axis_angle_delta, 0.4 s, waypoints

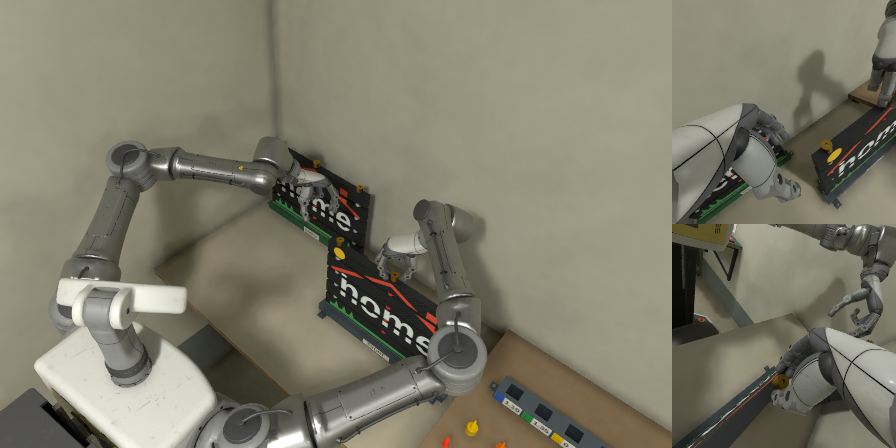R 666 -213 330, 1 0 -100, -26 97 -1, 26, tips 15 30 134, 26 72 135, 6 72 135, -11 44 71. L 703 54 379, -9 -24 -97, -94 34 0, 68, tips 12 -9 134, 26 -93 136, 7 -93 136, -11 -44 71. Base. Camera -131 -519 1270, 62 39 -68, 56 -83 4

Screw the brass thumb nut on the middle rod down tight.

right position: -0.2 0.1 0.1; rotation: 0.01 0.03 1.00 19.1; gripper: 1.7; thumb: 0.0 0.4 0.0; index: 0.0 -0.6 0.0; middle: 0.0 -0.6 0.0; ring: 0.0 0.0 -0.2
left position: 0.0 0.0 0.0; rotation: 0.76 0.08 -0.64 0.1; gripper: 6.9; thumb: -0.1 0.0 0.0; index: 0.0 0.0 0.0; middle: 0.0 0.0 0.0; ring: 0.0 0.0 0.0
base: 0.0 0.0 0.0
